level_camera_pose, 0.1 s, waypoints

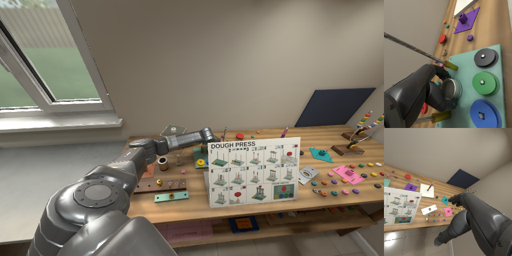R 516 146 251, 0 100 0, 42 0 91, 96, tips 15 -12 123, 21 106 124, 4 106 125, -13 107 122, -28 104 102. L 129 609 587, -14 98 15, -71 1 -71, 56, tips 14 -10 124, 25 -81 125, 6 -82 125, -10 -43 56, -22 -42 51. Base. Head 40 36. Camera 643, 0 59 80, 100 1 0
R629537313500600500542500591096t500500500i500500500m500500500r500500500l500500500 L532652397486598515429501429056t500500500i500500500m500500500r500500500l500500500 B500500500 E500500

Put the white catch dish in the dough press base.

R629537313500600499542501591096 L532652397486598515429501430068t501507500i500490500m500492500r500501504l501502502
